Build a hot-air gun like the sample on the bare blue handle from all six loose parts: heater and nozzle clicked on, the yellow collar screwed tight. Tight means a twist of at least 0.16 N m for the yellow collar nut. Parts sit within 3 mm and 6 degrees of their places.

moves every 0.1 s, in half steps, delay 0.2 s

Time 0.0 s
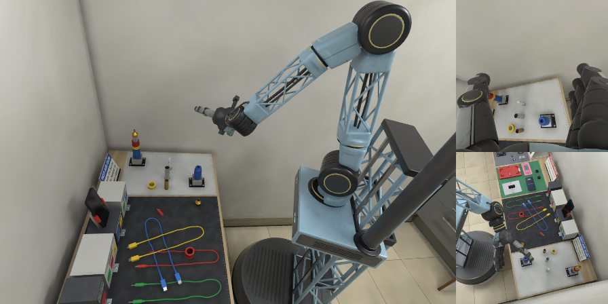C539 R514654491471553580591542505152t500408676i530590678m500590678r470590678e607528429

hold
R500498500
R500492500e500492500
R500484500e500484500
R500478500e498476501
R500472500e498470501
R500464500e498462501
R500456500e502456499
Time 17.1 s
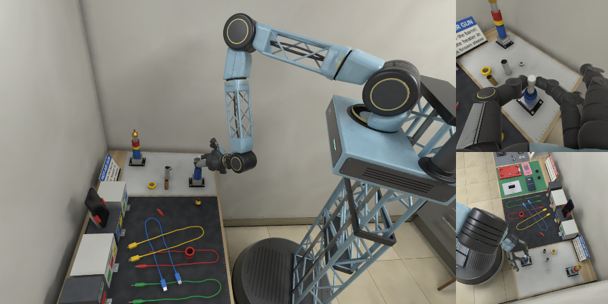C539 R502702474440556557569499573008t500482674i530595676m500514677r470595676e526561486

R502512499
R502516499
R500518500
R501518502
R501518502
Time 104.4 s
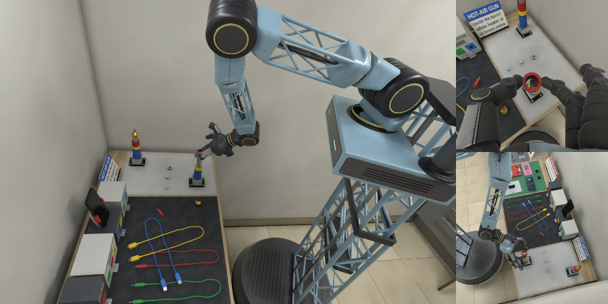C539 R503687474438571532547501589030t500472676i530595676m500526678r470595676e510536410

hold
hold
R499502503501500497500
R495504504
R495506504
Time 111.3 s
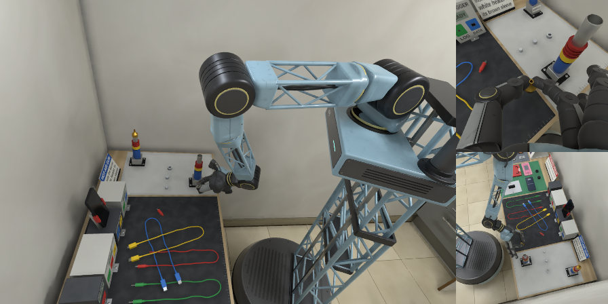C539 R506708451436566539552500585000t500485674i530602673m500509677r470605671e511558390

R490414570500492500500e498426552
R490430570i500498501r500496502
R492448563501496502500
R495476549
R495496538
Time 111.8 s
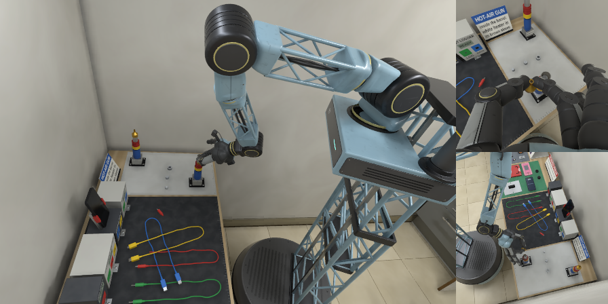C539 R503687468434566535547500588000t500485674i530596676m500509677r470598675e510540404

R496506519
R498504507
R500500500
hold
R500500500502500499500e501504485
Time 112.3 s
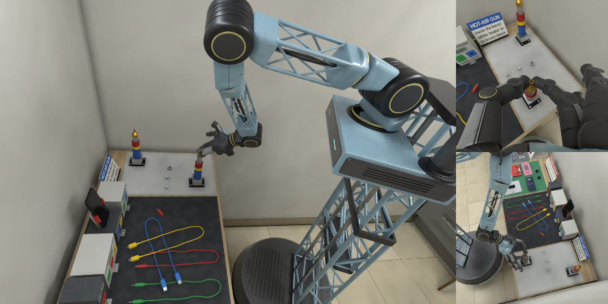C539 R502685475433565535546500589000t500485674i530595676m500509677r470596676e510540408

R498504501507500497500
R498506501513500495500
R498508501
R500510500504500499500
R501510502
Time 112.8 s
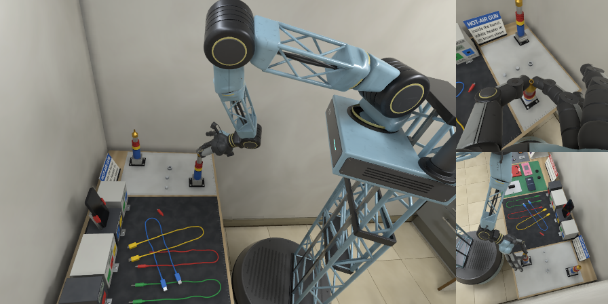C539 R502686475434565538546494589000t500485674i530595676m500509677r470596676e510542403

R500508500
R500506500
R500506500
hold
hold
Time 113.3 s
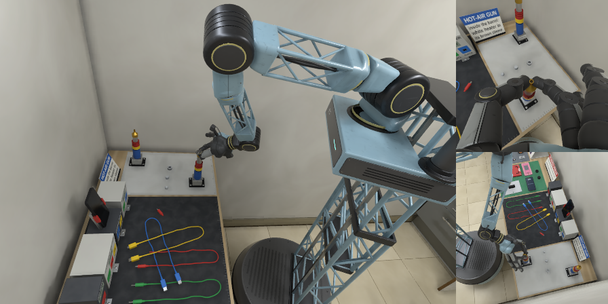C539 R502688475434565539546494589000t500485674i530595676m500509677r470596676e510544403

hold
R501508502
R501512502
R502516499
R502516499
R500518500
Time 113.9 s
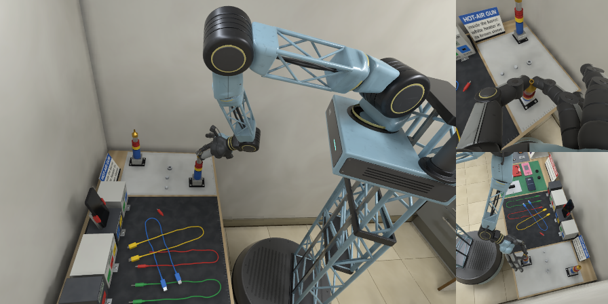C539 R502689475434564539546494589000t500485674i530595676m500509677r470596676e509546403

R500520500e499520496
R500518500
R502518499
hold
hold
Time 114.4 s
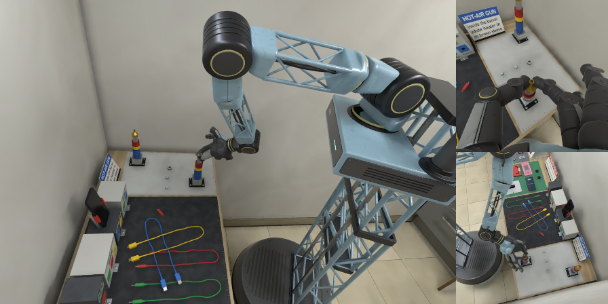C539 R502691475434564539546494589000t500486674i530595676m500509677r470596676e509548403

R500512500
R500508500
R500502500
R500498500
hold
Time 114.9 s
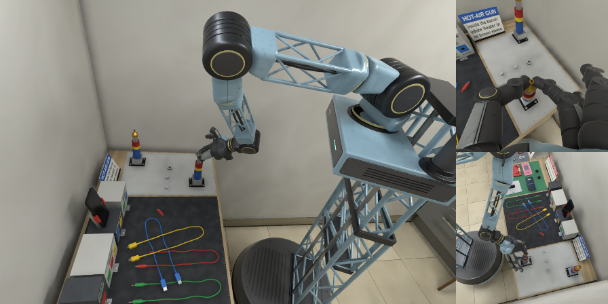C539 R502691475434564539546493589000t500486674i530595676m500509677r470596676e509547403

R501496502
hold
hold
hold
R500498500t500518492i500499500m500470483r500499500
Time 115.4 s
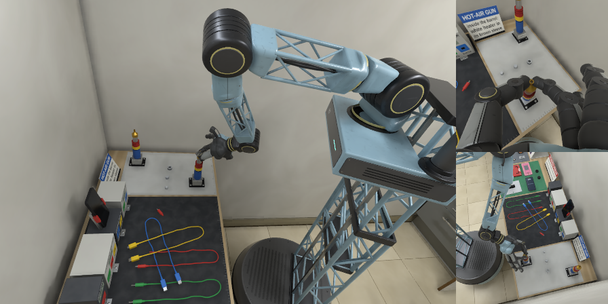C539 R502690475434565539546494589000t500485674i530595676m500509677r470596676e509546403

R500500500t500506498i500499500m500489496
Rt500499500i500501500m500500501r500501500
Ri500501500m500501500r500501500
Rt500500499
R502498499t500500499m500500499
R511488494t500498499m500502499
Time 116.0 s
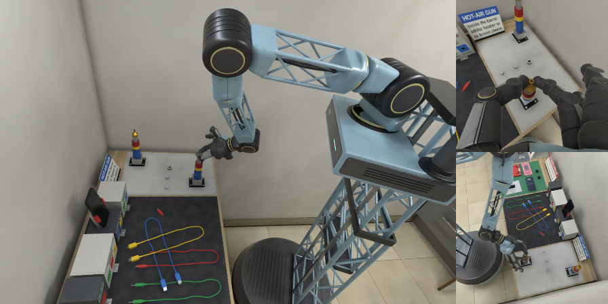C539 R502690475434565539546494589005t500483675i530596676m500511678r470597676e509546403

R523476487t500492500i500509495m500509499r500509495e504484483
R540460476t500486501i500516491m500515499r500516491e508474476
R553452469t500485502i500520487m500515501r500516490e508464476
R554452467t500486501i500516489m500513501r500515490e510468475
R551458470t500488501i500513490m500511501r500512490e509474478
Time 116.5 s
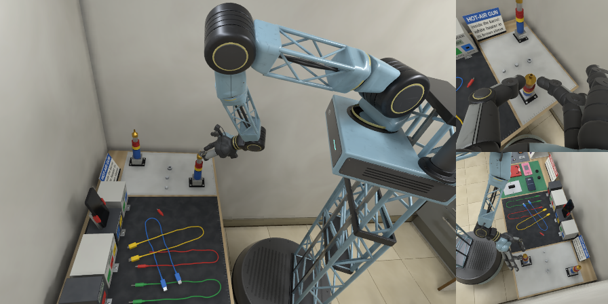C539 R509683471434565539546494589030t500472675i530610668m500524677r470610668e511541399

R540466476t500488500i500509493m500511500r500510492e506478483
R530474482t500490500m500509500e506486487
R516486492t500494500i500502498m500506500
Rt500498500r500503497
Rt500501500
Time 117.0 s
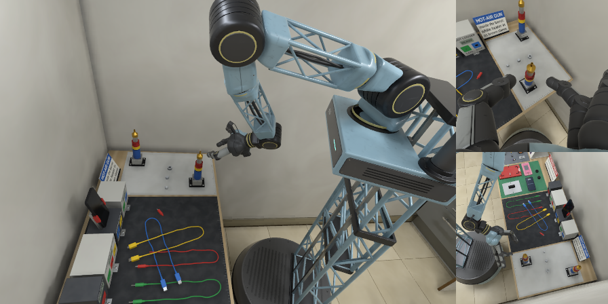C539 R519675465434565539546494589060t500456676i530624658m500539678r470623658e512536395

Ri500501499
Rr500503497
hold
hold
hold
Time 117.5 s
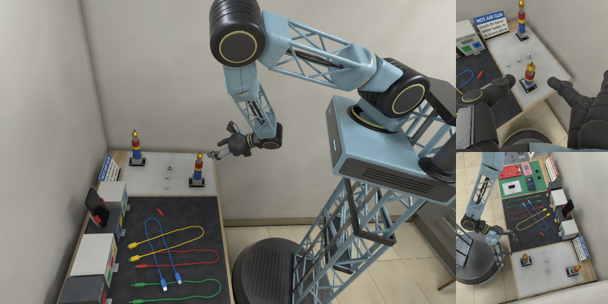C539 R519675465434565539546494589060t500457676i530624657m500540678r470622660e512536395

hold
hold
hold
hold
hold
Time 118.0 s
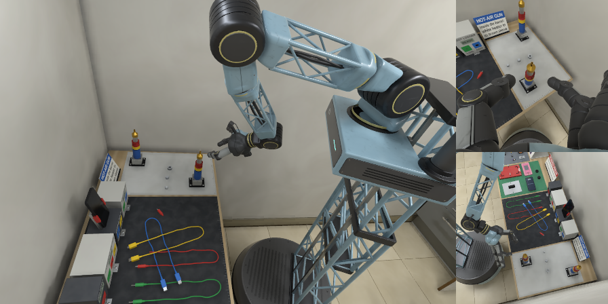C539 R519675465434565539546494589060t500457676i530624657m500540678r470622659e512536395

done
